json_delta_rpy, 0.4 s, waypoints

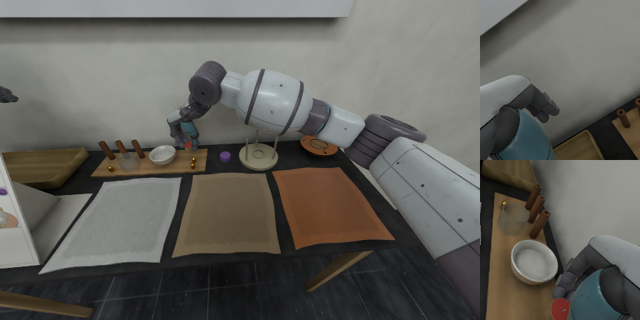R 750 141 62, 1 0 -100, 57 82 1, 30, tips 22 31 153, 30 80 154, 6 82 154. L 659 558 259, 0 0 -100, -100 0 0, 119, tips 21 13 152, 30 -130 154, 6 -130 154. Base. Head -5 42. Camera 262 -7 411, 74 -6 -67, -9 -100 0

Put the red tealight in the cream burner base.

{"right": {"position": {"x": -18.6, "y": -126.9, "z": 86.2}, "rotation": {"roll": -0.4, "pitch": 0.4, "yaw": -11.5}, "grip": 0.13, "thumb": {"thumb_x": 0.9, "thumb_y": 8.9, "thumb_z": -1.7}, "index": {"index_x": -0.3, "index_y": -6.6, "index_z": -1.6}, "middle": {"middle_x": 0.1, "middle_y": -3.3, "middle_z": -0.9}}, "left": {"position": {"x": -0.1, "y": -0.2, "z": 0.1}}}
